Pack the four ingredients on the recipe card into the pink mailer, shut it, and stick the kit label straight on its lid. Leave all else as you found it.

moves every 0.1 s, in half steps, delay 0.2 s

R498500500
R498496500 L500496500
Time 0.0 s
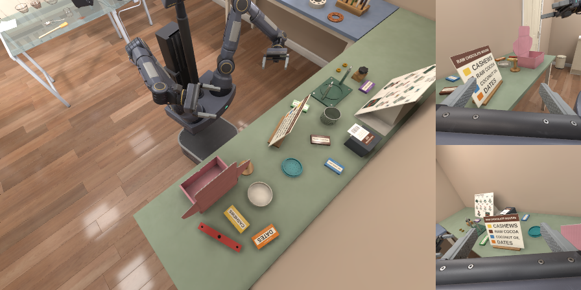C562 R491664384598517488485524404110e397656461 L567705475475508403404514526110e522650539

R500486500e500488500 L498486500e498488500
R500474500e500474500 L498474500e500474500
R498464500e500462500 L498462500e502462500
R498456500e500458500 L500454500e498458500
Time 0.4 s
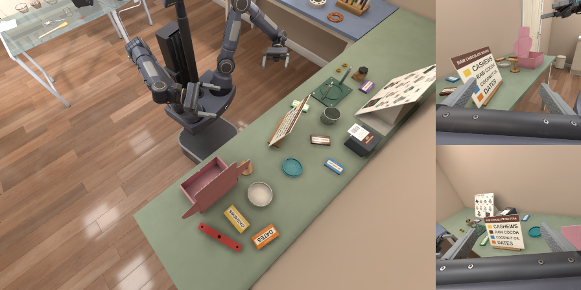C562 R491662384598517488485524404110e397655461 L567703475475508403404514526110e522649539

R498448500e500458500 L500448500e494456500
R498450500e500458500 L498450500e494458500
R500454500e500458500 L498454500e498458500
R500458500e500458500 L498458500e500458500
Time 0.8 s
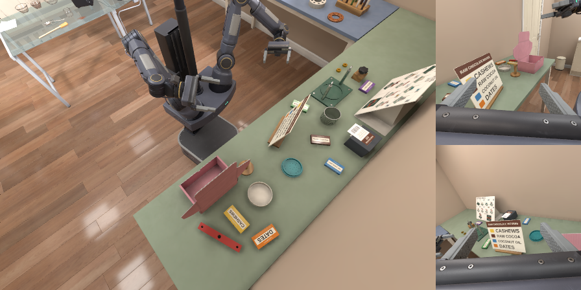C562 R491651384598517488485524404110e397644461 L567691475475508403404514526110e521638539

R498460500e500460500 L500460500e502460500
R498462500e500460500 L500462500e502460500
R498460500e500460500 L500460500e502460500
R500458500e500460500 L498460500e500460500
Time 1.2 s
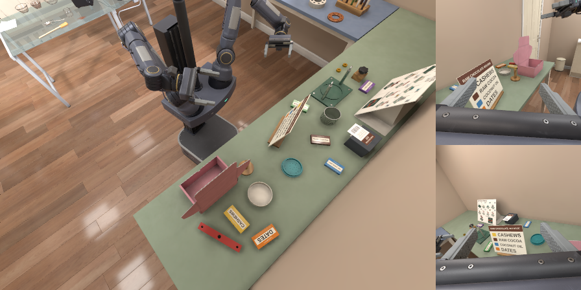C562 R491642384598517488485524404110e397635461 L567682475475508403404514526110e521629539

R498458500e500460500 L498458500e500460500
R498462500e500460500 L498460500e500460500
R498460500e500460500 L498460500e500460500
R500460500e500460500 L500462500e502460500
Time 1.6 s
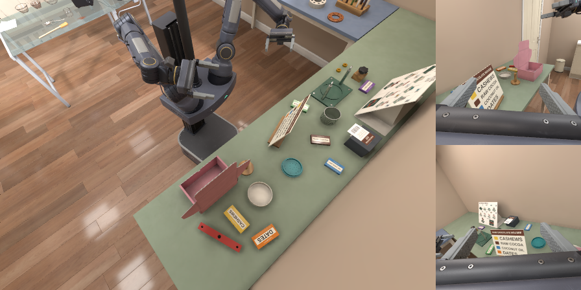C562 R491634384598517488485524404110e397628460 L567675475475508403404514526110e521623539

R500458500e500458500 L500458500e500458500
R498462500e500460500 L498460500e502460500
R498468500e498460500 L498466500e506460500
R498478502e498468500 L498478500e510470500
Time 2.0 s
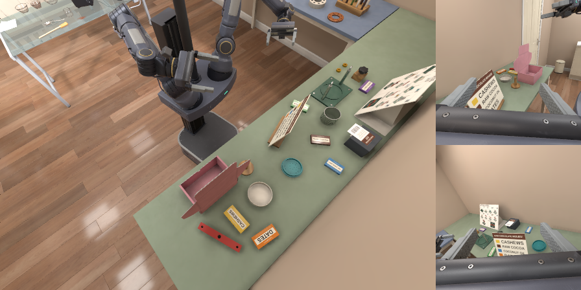C562 R491624384598517488485524404110e398617460 L567665475475508403404514526110e521611539

hold
hold
hold
hold
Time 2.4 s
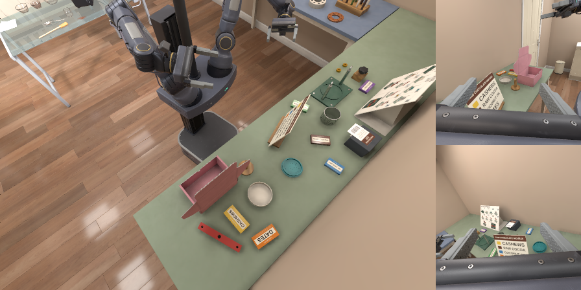C562 R491622385598517488485524404110e397613461 L567662475475508403404514526110e522607538

hold
R502512490502508502465
R503526480504516502500
R505540472506524504500
R505552466508532506500
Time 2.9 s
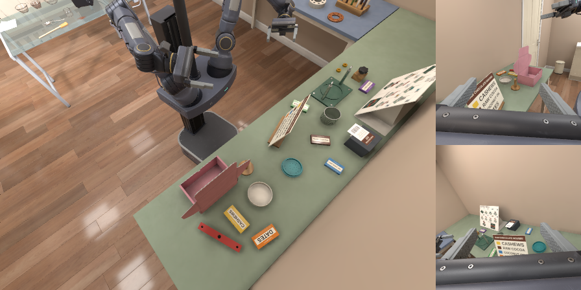C562 R491624383597518485481525405107e398613461 L567662475475508403404514526110e522607539

R505558462508534506500
R507560460510536506500
R506562458510536506500
R504560458510536506500
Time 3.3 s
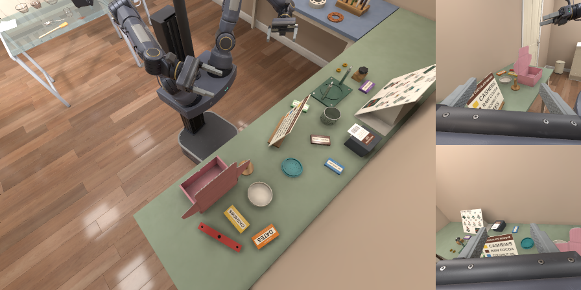C562 R493635376591522465459529413075e401612464 L567662475475508403404514526110e522607539

R503560460508536506500
R503558462508536506500
R503560462510536506500
R503562460510536506500
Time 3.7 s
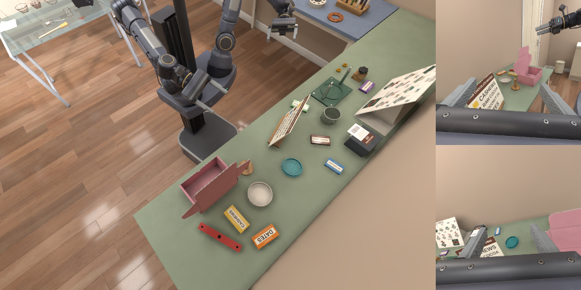C562 R494648367577529444436532430075e403610459 L567662475475508403404514526110e522607538

R501562462510536508500
R501562462508536508500
R501560462508538506500
R503560464508538506500
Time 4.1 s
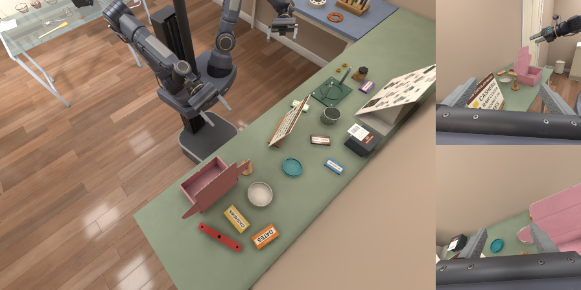C562 R495660360561537430421534449075e401609445 L567662474475508403404514526110e522607538

R501558464508536506500
R499556468508534506500
R499542474506526504500
R499530482506520502500
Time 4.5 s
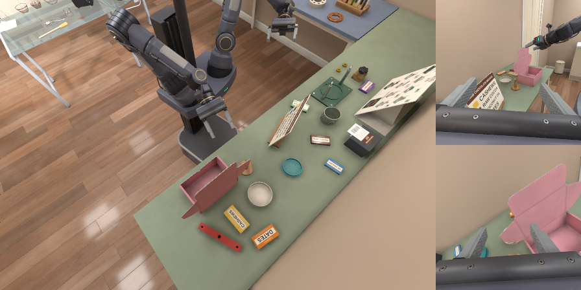C562 R495675351535545418408532478075e414607420 L567662474475508403404514526110e522607538

R498514492 L498498502
hold
hold
hold
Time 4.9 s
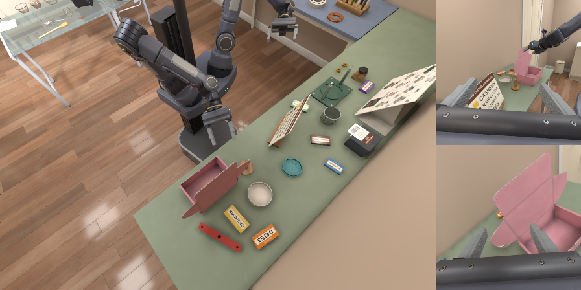C562 R496681347525548416405531490075e419607413 L567662474475508403404514526110e522607538

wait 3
R496498500
hold
hold
R498498502
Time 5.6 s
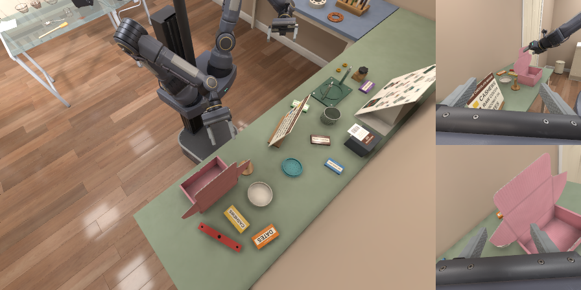C562 R495681347525548416405531490075e419607414 L567662474475508403404514526110e522607538

hold
B503501501
B512504503
B524507506
R506502498500500502500 B537511509
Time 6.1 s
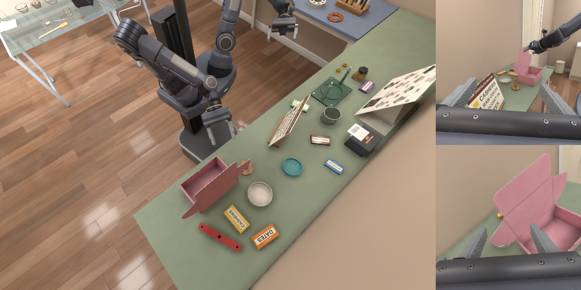C562 R496680347525548416406531489075e419607414 L567662475475508403404514525110e522607538

B547515512
B554517514
B559518515
B560519515
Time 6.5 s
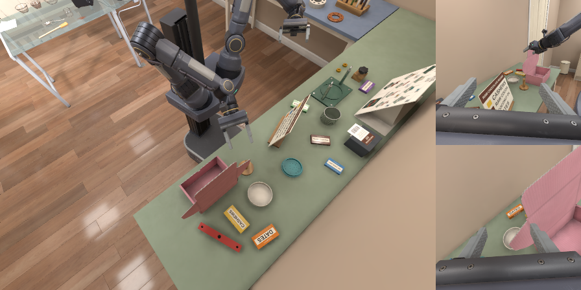C562 R520680341528548417406530486075e442607404 L587662470479508403403514522110e540607532

B558519515
B551516514
B543513511
B534510509
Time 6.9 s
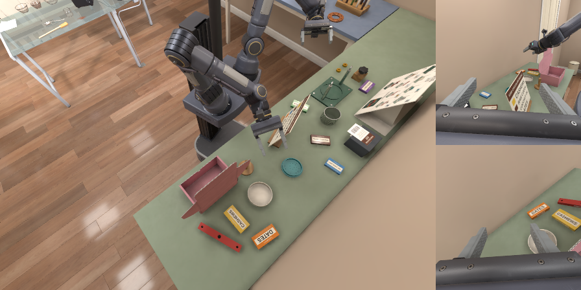C562 R552681333531549418406530482075e469607394 L613663466483508402403513518110e562607526

B522507506
hold
hold
hold
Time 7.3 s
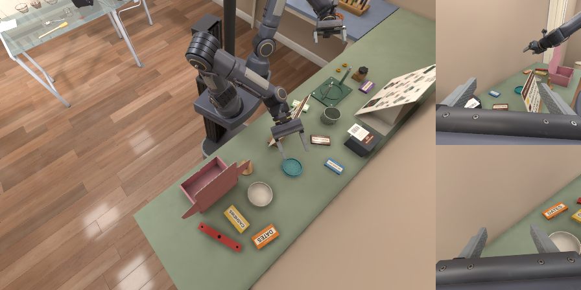C562 R564681331533548419407530480075e481607390 L623662465485508401402514516110e571607524

hold
hold
hold
hold
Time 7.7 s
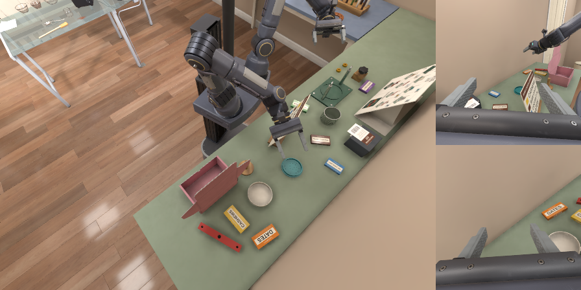C562 R563681331533548419407530480075e481607390 L622662465485508401402514516110e570607524

hold
R494512486502508502500 L502506490504494504465
R487526468504516504500 L505516478508488508500
R482542449506524504500 L509528466512480512500
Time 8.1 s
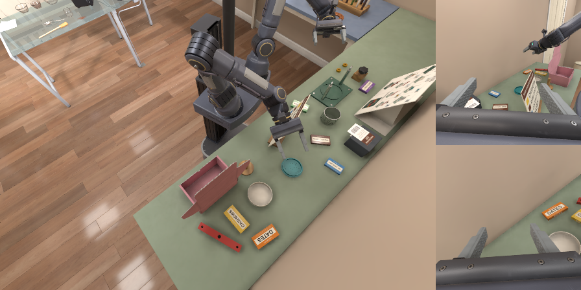C562 R563681331532548419407530481075e481607390 L622662465485508401402513515110e571608524

R478554437508532506500 L514536457517474515500
R475560431508536506500 L516538453519472515500
R473558431508536506500 L514538453521470515500
R474560433508536508500 L512538456521470517500
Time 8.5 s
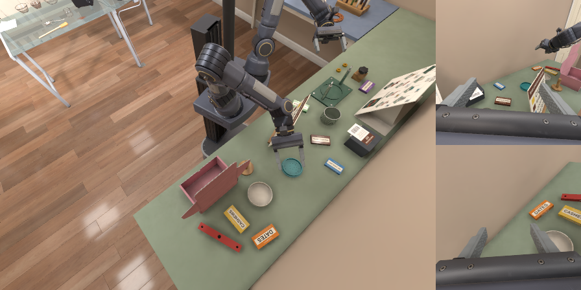C562 R560691319514554417404527501075e489610380 L625669456500517402400503501110e568607524

R474558435508536508500 L512538458519472517500
R476558435508536506500 L516540455519472515500
R476558435508536506500 L516540455519470515500
R476558437508534508500 L514538457519470515500
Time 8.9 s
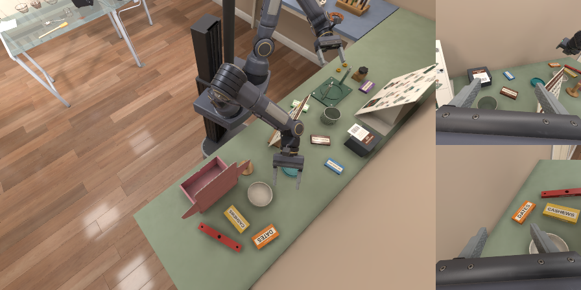C562 R554706302485560421408520533075e504621364 L629679445519534408403491476080e565606524

R474558435508536508500 L512540458519470517500
R476558437508536506500 L514540457519470517500
R478554441506532506500 L513536462519472515500
R480544453504526506500 L509530472516478511500
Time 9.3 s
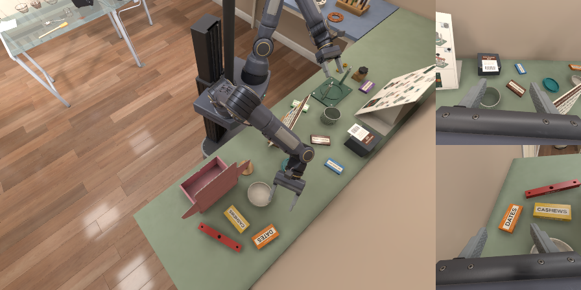C562 R549719288462563433419513557075e514634354 L632688435533550420413484454075e570607523

R487528468504518504500 L505520482510484508500
R491520476504514502500 L503514486508488506500
R491520476502514502500 L503516486508488508500e523502479
R489524472502516502500 L505518482508488508500e517498465
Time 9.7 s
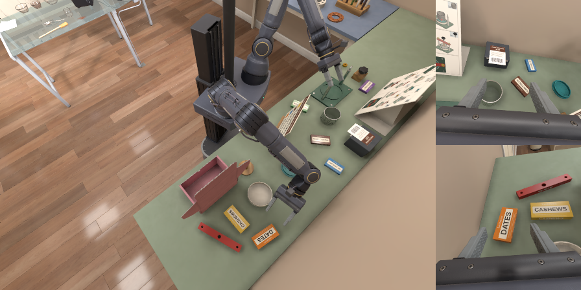C562 R546727280450564442429507570075e520645348 L634693429539559430421483441075e577608521

R487534462504522504500 L507522476510484510500e518496451
R484540455506526506500 L509528470514478511500e526500443
R486538458506524504500 L509534464516474513500
R489528468504518502500 L505540460517474515500
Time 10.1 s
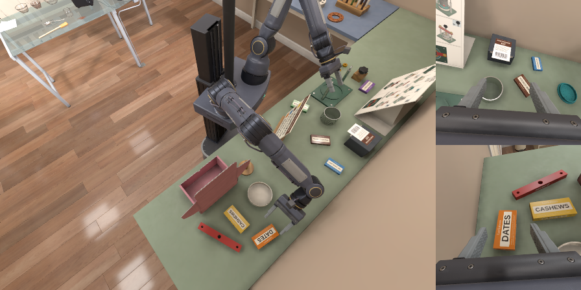C562 R544733273441564452439504579075e524654345 L636697425542567438429482432075e579608515

R491516482502512502500 L496548452517472515500
L490556446519472515500
R498498500 L480562443519472515500
L470570439517472515500
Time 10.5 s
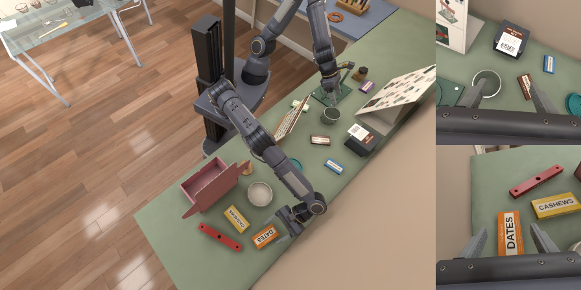C562 R542739267434565462449499586075e530671342 L636709413544580459448486416075e590611494

L464574437517474515500
L462574437517476515500
L462572439514478513500
L462570441512478514500
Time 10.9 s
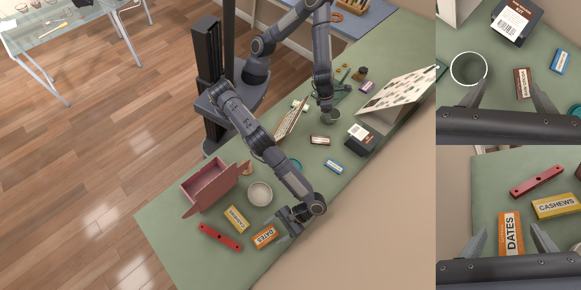C562 R542739266434565461449500586075e530671342 L630723401541588477466492406075e595618476

L466560449512480512500
L475546463510486508500
L485524481504492504500
L494508494
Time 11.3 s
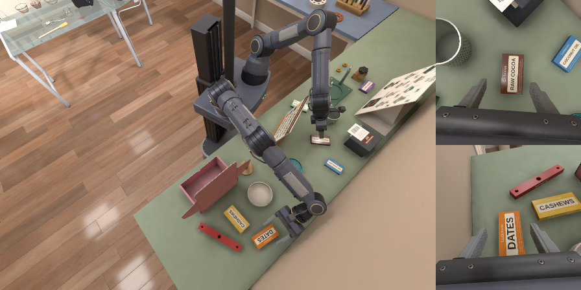C562 R542739266434565461449500586075e530671342 L622737389535593493481500402075e597631455

hold
hold
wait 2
L500498504
R500496506 L500496506
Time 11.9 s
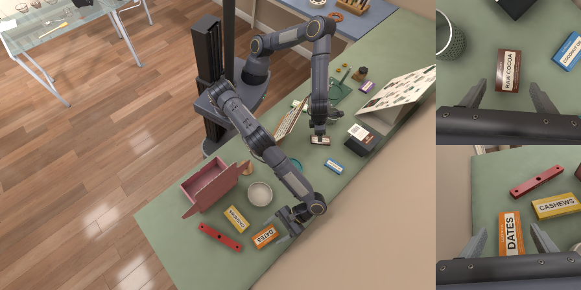C562 R542739266434565461449500586075e530671342 L621740387534594494484500401075e597634451

hold
hold
hold
R488508496 L512510500
R476522491 L524522499
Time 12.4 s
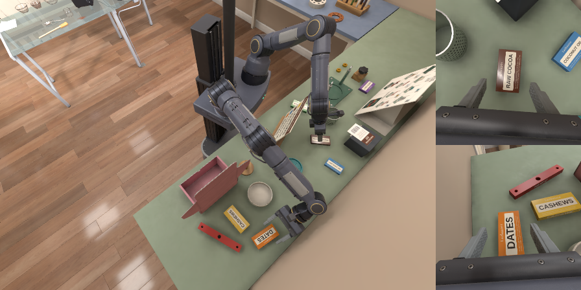C562 R542738267434565461449500586075e530671342 L621739387534594494484500401075e597634451

R465536483 L538536497
R461542481 L546542496
R465542483 L538542499
R476534489 L526536499
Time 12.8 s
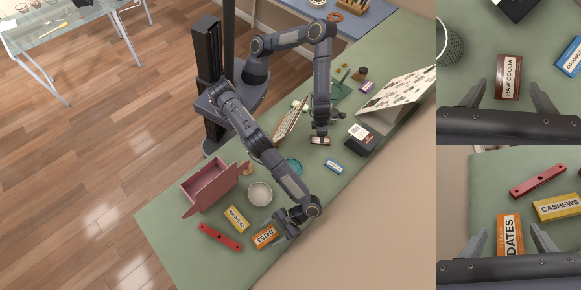C562 R536745264434565461449500586075e527675340 L627745386534594495484500401075e601640449

R484526495498498500500 L516528499
R490518498498498500475 L510520500500500500475
R494512500 L504512502
L502504502
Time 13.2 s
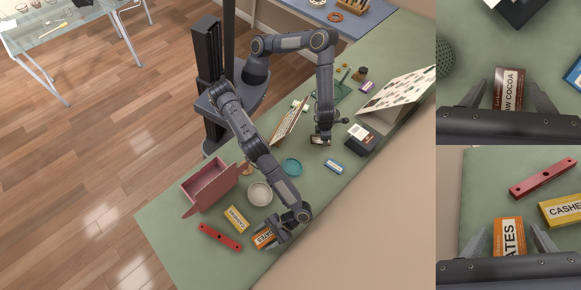C562 R532751261434564461449500586075e526679339 L633752385534594495484500401075e603645447

hold
R500498504
hold
hold
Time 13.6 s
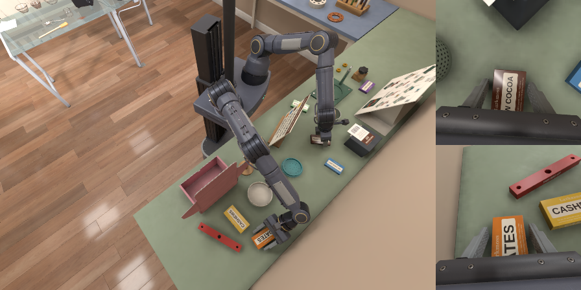C562 R531753261435564460448500586055e526680339 L633754385534594495484500401054e603647447

hold
R500498504500500500494 L500498502500500500494
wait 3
R498476504 L498476504
R496450504 L498448504
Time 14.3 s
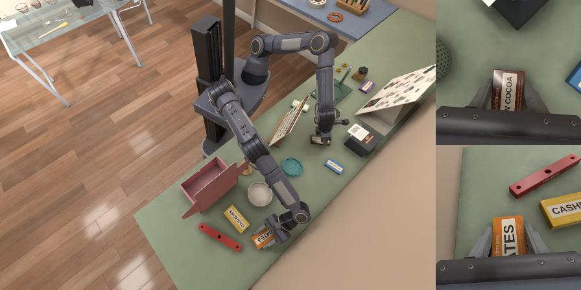C562 R531753261434564460448500586054e526680339 L633754385534594495484501401054e603647446

R484416509 L490418502
R473402517 L482400503
R459398523 L472392501500502500500
R451402528 L466392499
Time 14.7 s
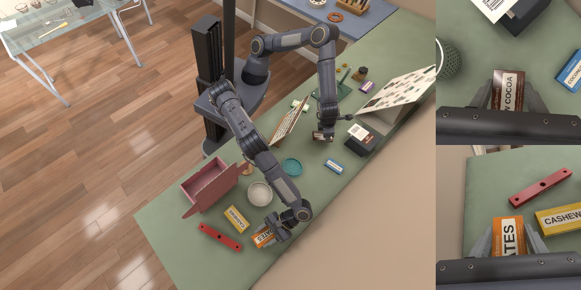C562 R529741262435564460448500585053e523672339 L632742385534594495484500401053e602641450

R447404522 L464394499500502500500
R446402510 L464394501500502500500
R450402490 L466394501500502500500
R453408472 L462398499500504500500
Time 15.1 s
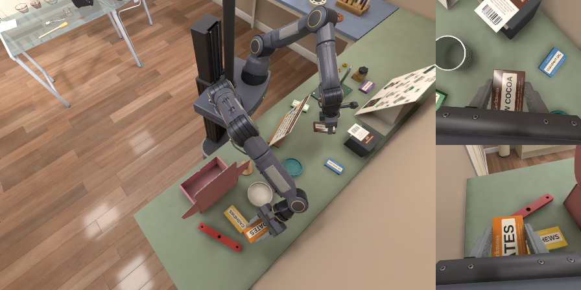C562 R519721266435564460448500585053e512651343 L625718385534594494482500402053e598630458

R458416453 L454402498
R464424441 L440410500500504500500e462468513
R474442449 L424426499500506500500
R481458463 L414440497500506500500
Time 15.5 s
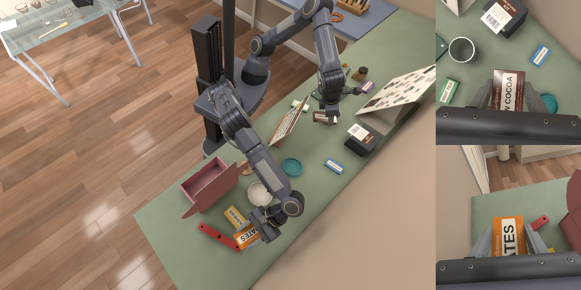C562 R508700256435565461448500586053e506645345 L614695384534594493479500402053e590620465

R489478482 L426464499500504500500
L446480500
L472492503500502502500
hold
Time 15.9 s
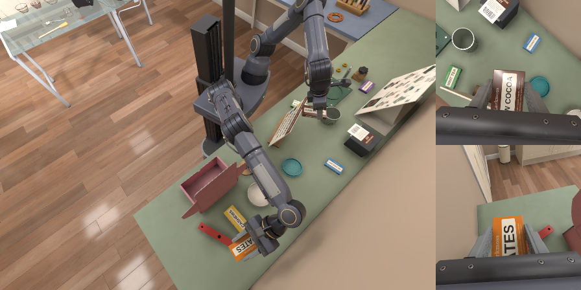C562 R506695251435564460448500586053e507648343 L598686383534594492476500403053e583616465

hold
R500496504 L500500502
hold
hold
hold
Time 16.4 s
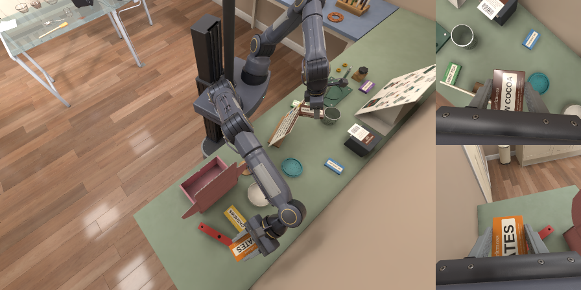C562 R506695251435564460448500586053e507648343 L597686383533594492475500403053e583616466

L498500504
hold
L498498502
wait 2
B499498497
B497494487
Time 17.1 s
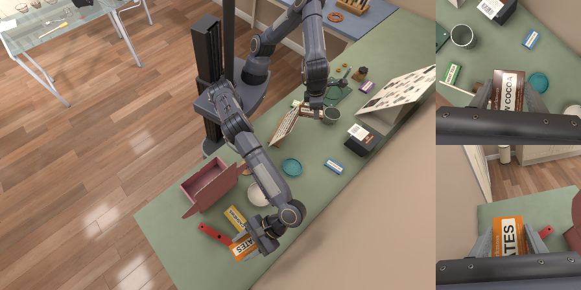C562 R506695251435564460448500586053e507648343 L597686383533594492475500403053e583616465

B493487473
L494498502500500498500 B489481459
B485475447
B482471437
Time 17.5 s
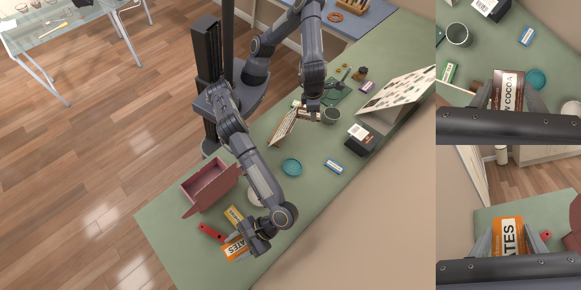C562 R495694250433564463452500588053e500648342 L592686379532594490471500404053e580616461

B480467430
B479466427
B478466425
L502498504 B479467428
